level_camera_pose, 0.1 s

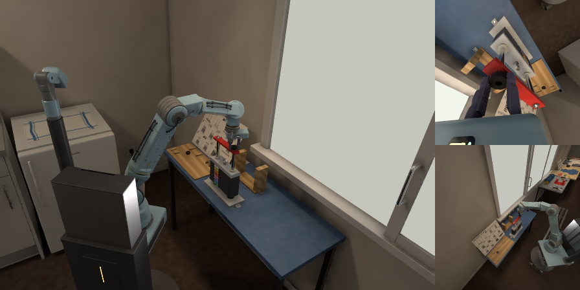R 92 776 1318, 0 100 0, -100 0 -10, 28. Base. Camera 1108, 2 50 86, 100 -3 0
R523694579500600500400500490028 B500500500

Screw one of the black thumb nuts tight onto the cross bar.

R523694581500600500406500535000
